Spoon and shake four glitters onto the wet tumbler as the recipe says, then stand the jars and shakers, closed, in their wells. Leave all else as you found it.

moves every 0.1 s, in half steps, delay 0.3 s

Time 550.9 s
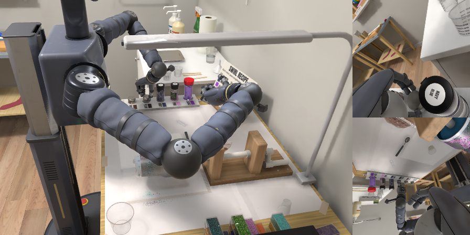C534 R537619488486488598440580501055t515512624i523582625m506582625r490540566l479539560e506613381 L467689585495600501569504428039t514482624i523428626m506428625r490458557l478459551e445602616

Lt500507500i500492500m500492500r500500502l500500502
Lt501508500i500490500m500490500l500500503
Lt501506500r500503504l501502505
Lr500503504l501501503
Lr500502504
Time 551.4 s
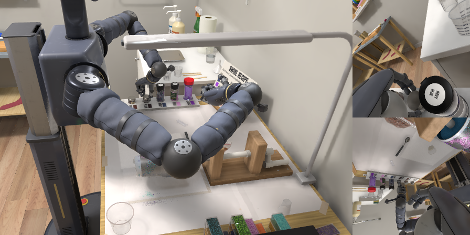C534 R537619488486488598440580501055t515512624i523582625m506582625r490540566l479539560e506613380 L467689585495600501569504428047t514485625i524423626m506423625r490458559l478459553e445602616

Ll500500502
L500496500r500500502
L500490500t500499500
L498480499r500499501l501500501
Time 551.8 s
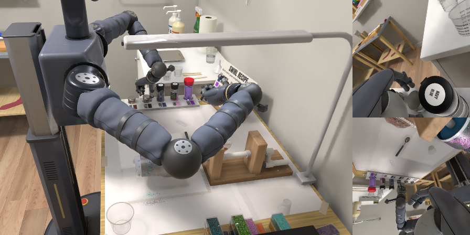C534 R537619488486488598440580501055t515512624i523582625m506582625r490540566l479539560e506613380 L467689585495600501569504428056t515489625i524418626m506418625r490461563l478460557e445602616

L497468501r500499501
L497464501500502500500
L500472500l500501501
L500484500
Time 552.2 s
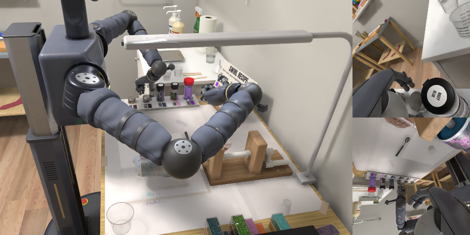C534 R537619488486488598440580501055t515512624i523582625m506582625r490540566l479539560e506613380 L467684585495600501569504428056t515489625i524418626m506418625r490460565l479460559e442600617

L500494500
hold
hold
L500486500
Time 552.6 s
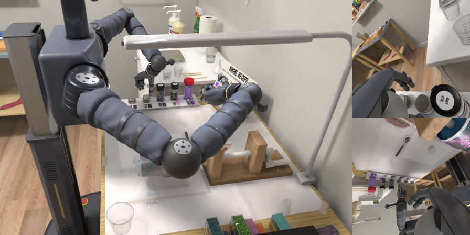C534 R537619488486488598440580501055t515512624i523582625m506582625r490540566l479539560e506613381 L467680585495600501569504428055t515489625i524418626m506418625r490460566l479461560e441599618

L500470500
L500450500
L500438500
L500446500
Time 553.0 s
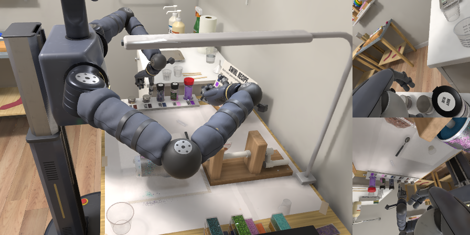C534 R537619488486488598440580501055t515512624i523582625m506582625r490540566l479539560e506613381 L467677585495600501569504428055t515489625i524418626m506418625r490460566l479461560e439598618

L498464499
L500482500
hold
hold
